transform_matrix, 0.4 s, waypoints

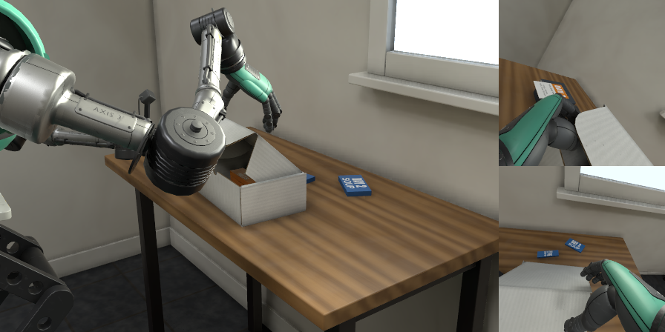R 550 -64 1004, -3 41 -91, 90 -38 -20, 83, tips 15 -2 124, 21 96 125, 4 96 125, -12 96 122, -28 96 107. L 561 119 915, 91 -31 -27, -32 -95 0, 1, tips 15 -38 124, 20 -55 126, 4 -53 124, -12 -56 121, -27 -51 110. Base. Camera -55 -1026 1298, 51 79 -33, 84 -55 -2
right matrix: 0.432 0.901 -0.029 0.550 0.826 -0.383 0.414 -0.064 0.362 -0.203 -0.910 1.004; gripper: 0.083; thumb: 0.015 -0.002 0.124; index: 0.021 0.096 0.125; middle: 0.004 0.096 0.125; ring: -0.012 0.096 0.122; little: -0.028 0.096 0.107
left matrix: 0.255 -0.318 0.913 0.561 -0.089 -0.948 -0.305 0.119 0.963 -0.004 -0.270 0.915; gripper: 0.001; thumb: 0.015 -0.038 0.124; index: 0.020 -0.055 0.126; middle: 0.004 -0.053 0.124; ring: -0.012 -0.056 0.121; little: -0.027 -0.051 0.110
base: 0.000 0.000 0.000

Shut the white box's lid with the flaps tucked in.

right matrix: 0.251 0.946 -0.206 0.561 0.953 -0.205 0.222 -0.019 0.168 -0.252 -0.953 1.003; little: -0.028 0.097 0.107
left matrix: 0.256 -0.324 0.911 0.561 -0.091 -0.946 -0.311 0.117 0.963 -0.003 -0.271 0.912; gripper: 0.000; thumb: 0.015 -0.046 0.122; index: 0.020 -0.044 0.122; ring: -0.012 -0.055 0.121; little: -0.034 -0.052 0.110
